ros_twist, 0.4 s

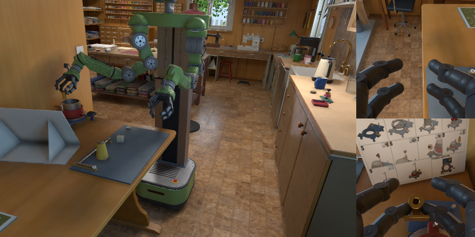R 527 -465 255, 81 6 -58, 7 -100 -1, 40, tips 18 -28 147, 18 28 147, -18 13 143, -18 -13 143. L 681 192 278, 82 0 -57, 0 -100 0, 32, tips 18 23 147, 18 -24 147, -18 -24 146, -18 24 147. Base. Camera 1628 582 706, -88 -27 -40, -31 95 5

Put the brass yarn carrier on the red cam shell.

right_twist: {linear: {x: 0.000, y: 0.001, z: 0.000}, angular: {x: 0.00, y: 0.00, z: 0.00}}
right_gripper: {position: 0.040}
right_thumb: {thumb_x: 0.000, thumb_y: 0.000, thumb_z: 0.000}
right_index: {index_x: 0.000, index_y: 0.000, index_z: 0.000}
right_middle: {middle_x: 0.000, middle_y: 0.000, middle_z: 0.000}
right_ring: {ring_x: 0.000, ring_y: 0.000, ring_z: 0.000}
left_twist: {linear: {x: 0.000, y: 0.001, z: 0.000}, angular: {x: 0.00, y: 0.00, z: 0.00}}
left_gripper: {position: 0.032}
left_thumb: {thumb_x: 0.000, thumb_y: 0.000, thumb_z: 0.000}
left_index: {index_x: 0.000, index_y: 0.000, index_z: 0.000}
left_middle: {middle_x: 0.000, middle_y: 0.000, middle_z: 0.000}
left_ring: {ring_x: 0.000, ring_y: 0.000, ring_z: 0.000}
cmd_vel: {linear: {x: -0.011, y: -0.079}, angular: {z: -0.001}}
